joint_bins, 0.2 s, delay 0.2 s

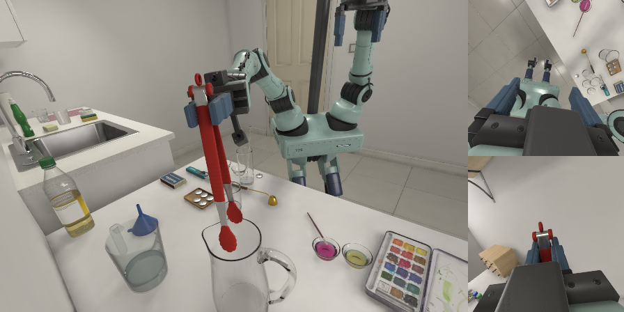R joints 19 37 7 52 -28 -12 10, 693 -448 1192, 98 -21 3, -21 -98 -7, 22. L joints -65 30 -27 46 -7 114 36, 295 -39 1252, 0 0 -100, 0 -100 0, 94. Torso joints 309. Camera 985 -413 1266, -90 -1 -43, 4 99 -10

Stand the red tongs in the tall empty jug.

134 138 127 138 132 106 128 0 128 128 128 128 128 128 128 255 128
